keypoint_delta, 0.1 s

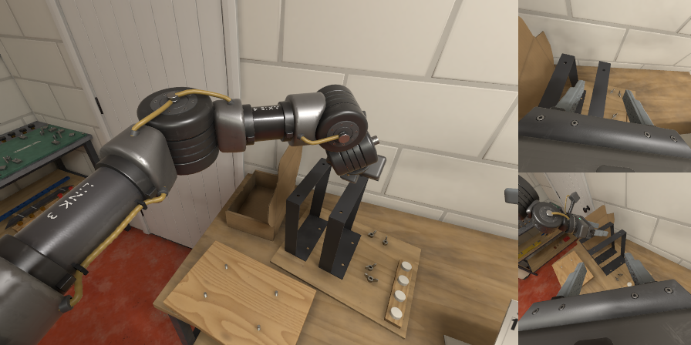R 394 238 279, -43 50 75, 87 0 49, 70. L 248 368 506, 43 64 63, 83 0 -56, 70. Base. Camera 724, 0 60 80, 100 0 0

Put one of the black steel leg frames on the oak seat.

R501500500 L504532504500499500500499501 B500500500
